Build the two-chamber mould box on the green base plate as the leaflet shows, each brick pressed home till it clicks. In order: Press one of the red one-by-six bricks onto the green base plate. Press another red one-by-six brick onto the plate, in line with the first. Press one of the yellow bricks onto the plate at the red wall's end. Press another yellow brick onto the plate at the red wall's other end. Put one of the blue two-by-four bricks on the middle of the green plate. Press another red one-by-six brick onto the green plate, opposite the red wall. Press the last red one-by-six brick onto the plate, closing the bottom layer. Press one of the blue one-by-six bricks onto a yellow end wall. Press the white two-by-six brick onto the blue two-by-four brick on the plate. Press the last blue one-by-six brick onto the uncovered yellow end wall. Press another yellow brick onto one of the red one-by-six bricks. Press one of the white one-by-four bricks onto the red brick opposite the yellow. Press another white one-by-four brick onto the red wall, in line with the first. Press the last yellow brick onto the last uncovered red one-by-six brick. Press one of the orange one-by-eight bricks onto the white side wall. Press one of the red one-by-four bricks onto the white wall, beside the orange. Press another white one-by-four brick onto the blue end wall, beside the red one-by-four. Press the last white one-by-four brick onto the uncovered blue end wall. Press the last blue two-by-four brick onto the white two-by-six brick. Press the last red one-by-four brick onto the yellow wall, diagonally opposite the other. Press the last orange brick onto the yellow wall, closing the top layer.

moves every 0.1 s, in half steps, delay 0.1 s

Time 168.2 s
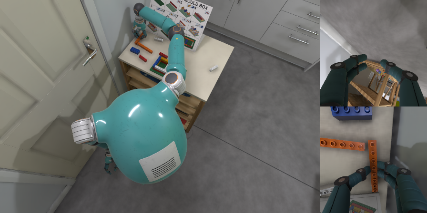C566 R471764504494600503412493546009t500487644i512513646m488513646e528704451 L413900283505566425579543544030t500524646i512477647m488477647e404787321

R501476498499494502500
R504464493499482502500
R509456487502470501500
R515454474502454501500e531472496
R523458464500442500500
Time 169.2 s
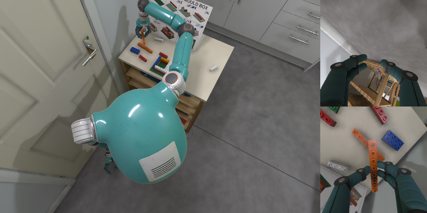C566 R480748489493600498405493469009t500487644i512513646m488513646e546696447 L413900283505566425579543544030t500524646i512477647m488477647e404787321

R530492450498428499500e540486484
R531492448498428499500e540488484
R532494447500432500500
R531494448500440500500
R529494452498450499500
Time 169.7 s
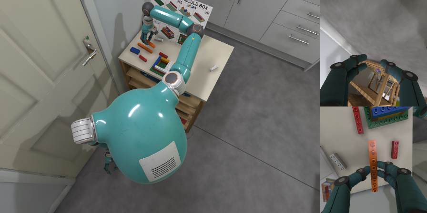C566 R488746474496600494444493417009t500487644i512513646m488513646e557693442 L413900283505566425579543544030t500524646i512477647m488477647e404787321

R523494460498464499500
R518496469500476500500
R511498483500488500500
hold
R500500500
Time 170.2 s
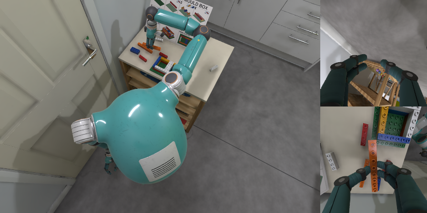C566 R493745466498600493467493406009t500487644i512513646m488513646e562692440 L413900283505566425579543544030t500524646i512477647m488477647e404787321

hold
hold
B495504495
B488512486
B480520476
B475527469
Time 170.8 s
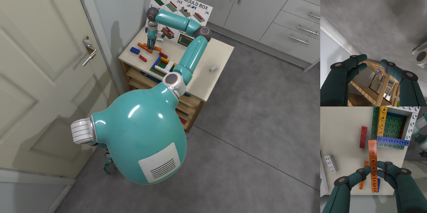C566 R496745462498600493464492407009t500487644i512513646m488513646e564692430 L411900281503566425580543542030t500524646i512477647m488477647e403787318

B472531464
B471531463
B472529466
R500500500500498500500 B477524472
B484517480
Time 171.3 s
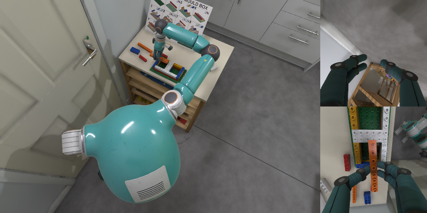C566 R507745438497600493452493412009t500487644i512513646m488513646e570692399 L399900270494567426585543531030t500524646i512477647m488477647e396787308

Rt500523488m500479490 B492509489
hold
hold
hold
hold
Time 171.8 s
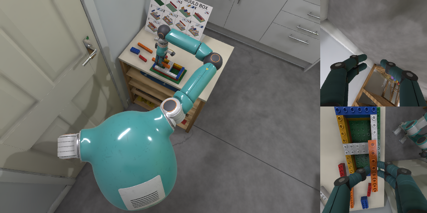C566 R509745433497600493450493413009t500486644i512513646m488513646e571692394 L396900268492566426586543529030t500524646i512477647m488477647e395787307

hold
hold
R501500498
R502502492
R504504484
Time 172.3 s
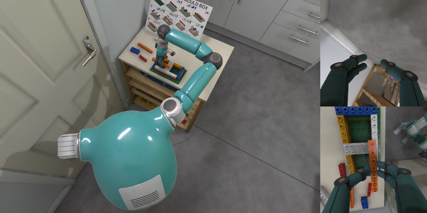C566 R509745432497600493450493413009t500486644i512513646m488513646e571692394 L396900268492566426586543529030t500524646i512477647m488477647e395787307

R505508482
R506512485
R505512491
R502512496
R500508500
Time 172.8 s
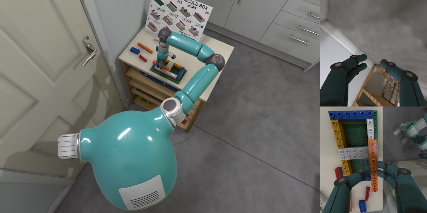C566 R510748429497600493450493413009t500486644i512513646m488513646e573692392 L396900268492566426586543529030t500524646i512477647m488477647e395787307

R500504500
R500502500
R500502500
hold
hold
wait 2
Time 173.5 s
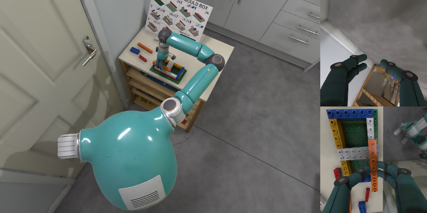C566 R510748429497600493450493413009t500486644i512513646m488513646e573692392 L396900268492566426586543529030t500524646i512477647m488477647e395787307

hold
R499510502
R499520502499502502500
R499520502
R500512500
R500506500
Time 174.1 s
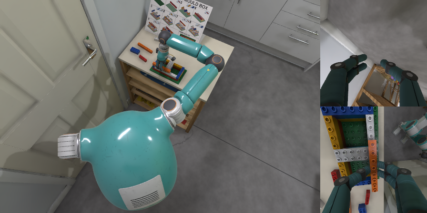C566 R509752429496600493450492414009t500486644i512513646m488513646e574693392 L396900268492566426586543529030t500524646i512477647m488477647e395787307

R500506500
R500510500
R500514500
R500522500
R500532500m500478489
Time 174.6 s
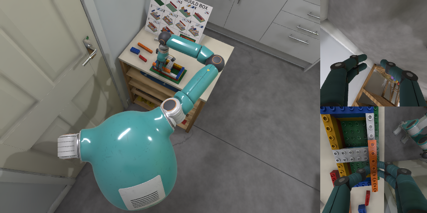C566 R509753429496600493450492414009t500487644i512513645m488513646e574694392 L396900268492567426586543529030t500524646i512477647m488477647e395787307

R500534500t500525486m500479490
R502532501
Rt500527484i500477489m500477489
R500532500t500527485i500476489m500476489
hold
hold
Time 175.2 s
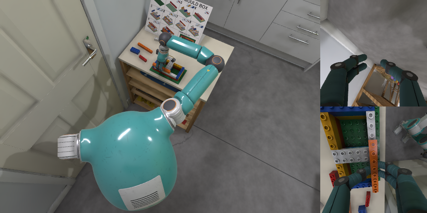C566 R510754429495600494450492414009t500488642i512514645m488514645e574694392 L396900268492567426586543529030t500524646i512477647m488477647e395787307

R501516498t500514494i500487496m500487496
R501504498t500500499i500499500m500499500
R498502499t500499500i500501500m500501500
R498500499t500498500i500502500m500502500
R500490500i500502500m500502500
R500476500t500501500i500500499m500500499
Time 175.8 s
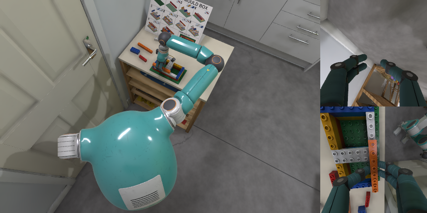C566 R510754429496600493450492414014t500485643i512516646m488516646e574694392 L396900268492566426586543529030t500524646i512477647m488477647e395787307

R495462511t500499500i500502500m500502500
R489460526501502498500t500498500i500503500m500503500
R475478553501506498500t500496501i500504501m500504501e460502534
R463500577504510497500t500495502i500504501m500504501e440512548
R445512586504514497500t500495502e424520556
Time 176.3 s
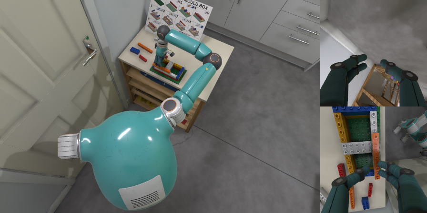C566 R506746438497600494447493416020t500482644i512519646m488519646e565694399 L396900268492566426586543529030t500524646i512477647m488477647e395787307

R430518579506516496500e414520553
R417518561506516496500
R411520542506514496500t500499500
R420520529506510496500t500499500
R436522519504508497500
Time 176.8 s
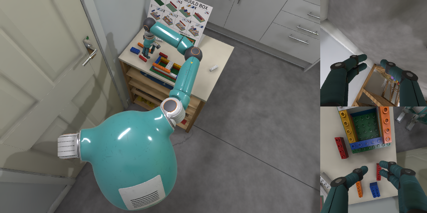C566 R486751455499600498436498423026t500478645i512521647m488521647e542699411 L396900268492566426586543529030t500524646i512477647m488477647e395787307

R461524511
R481524506502502501500
R493520501
R498512499
R500506500
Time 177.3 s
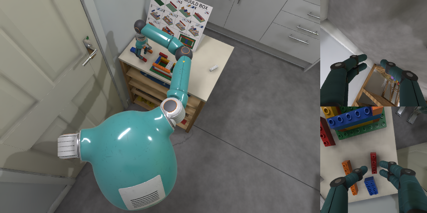C566 R478757457500600500434500425026t500478645i512521647m488521647e537702412 L396900268492566426586543529030t500524646i512477647m488477647e395787307

hold
hold
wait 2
R500506500
R499512502
R497522501
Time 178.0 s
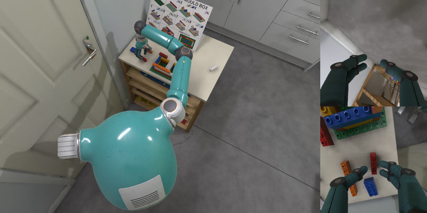C566 R478758457500600500434500425026t500478645i512521647m488521647e537703412 L396900268492566426586543529030t500524646i512477647m488477647e395787307

R499530502t500504500i500496500m500496500
R500526500i500495500m500495500
R500516500t500504500i500495500m500495500
Rt500504500i500495500m500495500
Rt500504500i500495500m500495500
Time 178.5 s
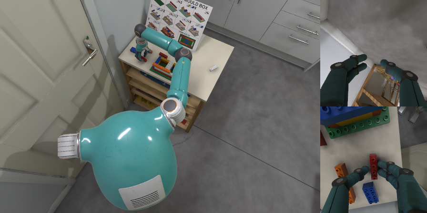C566 R478763457500600500434500425018t500482645i512516647m488516647e537705412 L396900268492566426586543529030t500524646i512477647m488477647e395787307

R500500500t500504500
R500498500t500505498i500496498m500495498
R500488500t500516492i500488494m500487494
R501476498t500524487i500481491m500481491
R505458496500498500500t500522489i500483492m500483492e505474498
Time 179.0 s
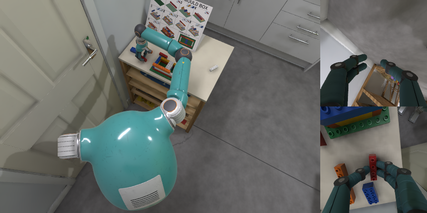C566 R478762457500600500434500425011t500485644i512513646m488513646e537704412 L396900268492566426586543529030t500524646i512477647m488477647e395787307

R514442491500496500500t500523489i500481492m500481492
R532432478500494500500t500523488i500481491m500480491
R550434463497494501500i500480491
R568448450497492501500
R580468440497492501500
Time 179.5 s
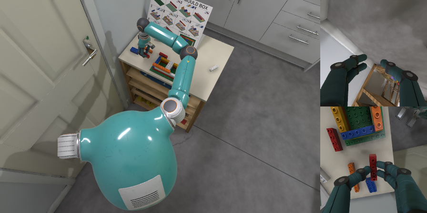C566 R484747453499600500437499423010t500486644i512513646m488513646e544697410 L396900268492566426586543529030t500524646i512477647m488477647e395787306

R587486435497490501500
R587494435497490501500e591476441
R588498433497490501500i500481492m500481491
R588498433497492501500
R587500436496492500500
